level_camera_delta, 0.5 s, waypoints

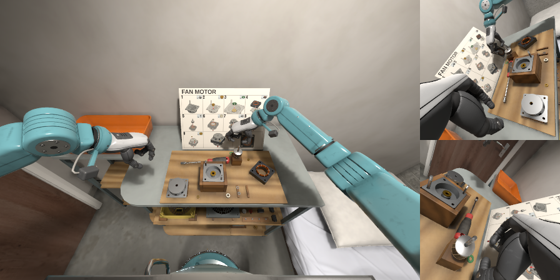R 125 472 422, 0 100 -1, -97 0 23, 17, tips 17 23 107, 17 68 108, 6 43 74. L -207 372 255, 0 100 0, -64 0 -77, 12, tips 15 -27 125, 15 -66 126, 6 -43 74. Base. Head 0 47. Camera 575, 0 73 68, 100 0 0

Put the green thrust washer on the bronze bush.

R482561510500488500496t500502499i501498500m500501500 L501500500500500500501t500500500i500500500m500500500 B500500500 E501500
